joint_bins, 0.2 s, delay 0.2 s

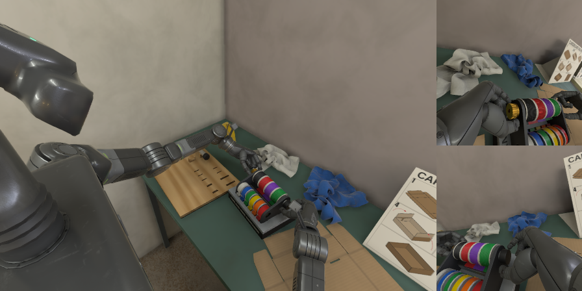R joints 27 14 -36 86 32 -33 57, 559 21 99, 16 80 -58, 99 -14 9, 24, tips 15 19 124, 15 73 126, 7 43 72, -10 41 63, -21 39 57. L joints 48 27 -25 41 92 -71 2, 588 219 97, -28 -84 -47, -95 15 29, 23, tips 16 -21 124, 15 -73 126, 7 -44 68, -10 -40 61, -22 -40 55. Torso joints 379. Base. Camera 71 -235 741, 48 64 -60, 79 -61 -3

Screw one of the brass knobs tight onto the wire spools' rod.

127 128 128 128 126 132 126 62 128 129 128 128 128 128 128 128 128 128 128 128 128 128 128 130 127 127 125 127 126 130 62 128 128 128 128 128 128 128 128 128 128 128 129 128 128 129 128 128 128 128
